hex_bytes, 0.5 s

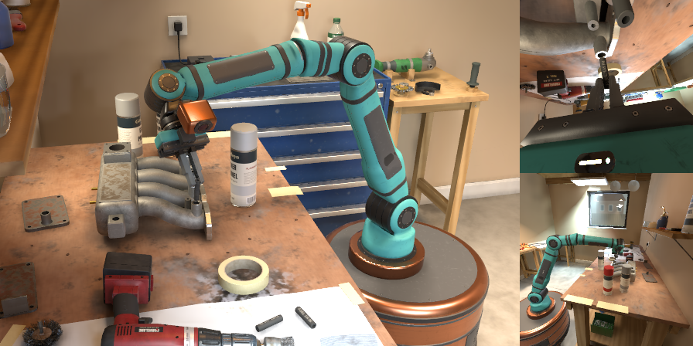R -132 600 1194, 36 73 -58, 85 0 53, 11. Base. Camera 1614, 1 44 90, 100 -2 0

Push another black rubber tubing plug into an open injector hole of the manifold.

81A7F68567F28087E7FED800800800
